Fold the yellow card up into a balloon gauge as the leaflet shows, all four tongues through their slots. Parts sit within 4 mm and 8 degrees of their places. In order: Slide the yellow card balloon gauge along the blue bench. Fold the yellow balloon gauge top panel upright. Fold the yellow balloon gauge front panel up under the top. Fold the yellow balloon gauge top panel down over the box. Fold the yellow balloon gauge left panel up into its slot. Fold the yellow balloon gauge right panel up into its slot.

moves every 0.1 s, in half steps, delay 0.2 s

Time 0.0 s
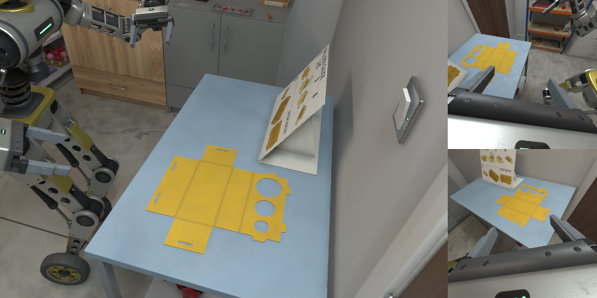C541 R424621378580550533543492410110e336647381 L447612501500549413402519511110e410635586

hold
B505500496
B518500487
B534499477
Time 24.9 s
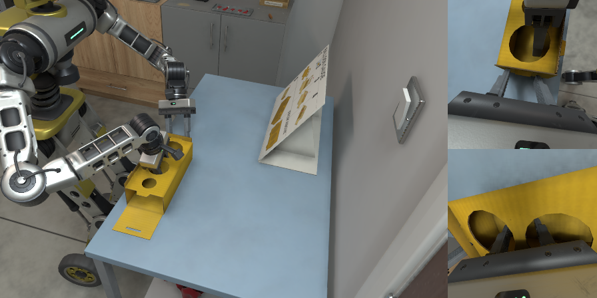C541 R462683435511594532479534408048e400641373 L473672456509580441407528525051e445649553

hold
R502500496 L504498511
R502470492 L511492525504498502500
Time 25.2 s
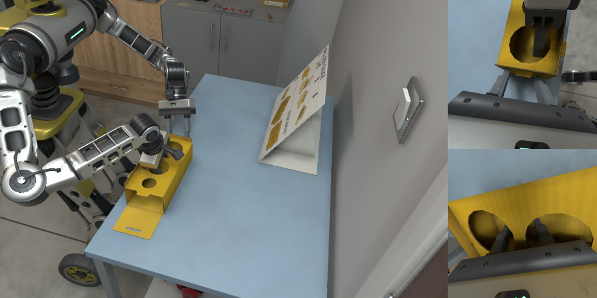C541 R462683435511594532479534408048e400641373 L473672455509580441407528524051e445649553

R502428477 L515468525515494500500
R501396461 L515440511522492499500
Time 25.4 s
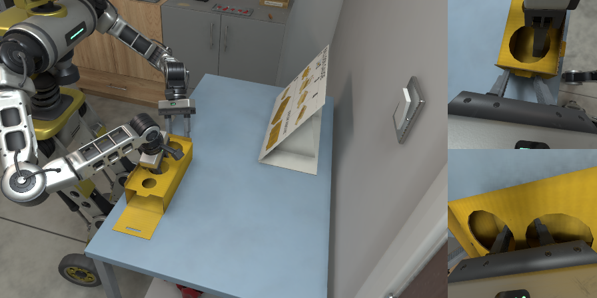C541 R462683435510594532479534408049e400640373 L473672456509580441407528524051e445649554

R498398444501490498500 L511432494529490500500
R496416432499476497500 L511438481531488499500
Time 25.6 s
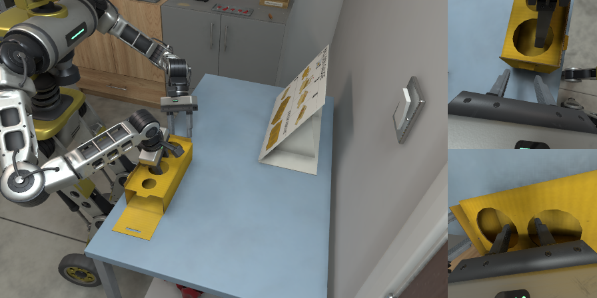C541 R462676433510594533479535409050e401638371 L474669459510583445407526524051e447647554

R493452421496458494500 L505460456528490497500e536442413
R488486417495444491500 L501482436523492498500
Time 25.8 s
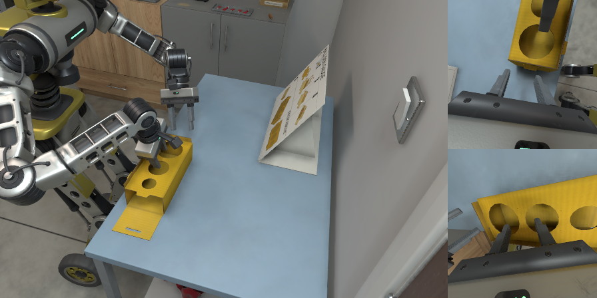C541 R462665427510594533481535408050e400632368 L476662459511588454406524523051e452641548

R485506414495436491500 L499498427521494499500
R486508412495434491500 L499508427519494498500
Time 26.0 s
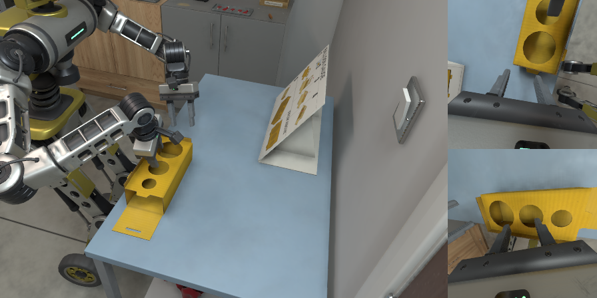C541 R462659419508594534495534406050e398627365 L477657455514592464405522522051e456635539

R486506412495434491500 L504530440514494498500
R486508412493434490500 L507554457
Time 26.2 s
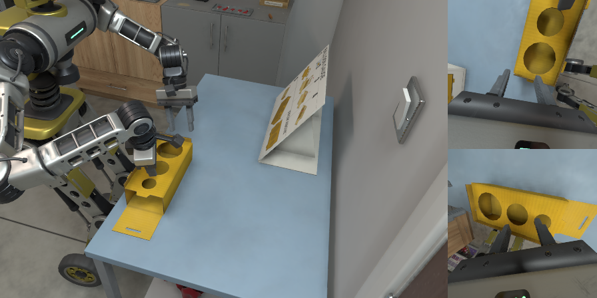C541 R460659410503594533518532407050e395624363 L476656447515595472405521521051e457631529

R487510414493434490500 L511572472
R486514416491436491500 L512576479500500500500
